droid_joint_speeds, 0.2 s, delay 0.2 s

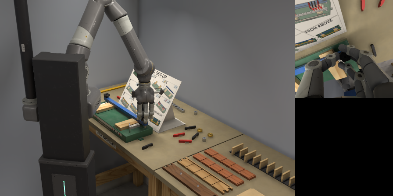R joints 12 36 -47 137 49 35 45, 268 -295 98, 0 0 -100, -94 -33 0, 29, tips 0 -24 175, 30 -7 172, 0 29 178, -30 -8 172. Torso joints 881. Base. Camera -1614 -621 1053, 90 15 -40, 17 -99 0

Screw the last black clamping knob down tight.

[-0.01, 0.00, 0.00, 0.00, 0.00, 0.00, 0.01, 0.76, 0.000, -0.015, 0.001, 0.000, 0.016, 0.002, 0.000, 0.019, 0.001, 0.000, 0.016, 0.002, 0.000, 0.000, 0.000, 0.00]
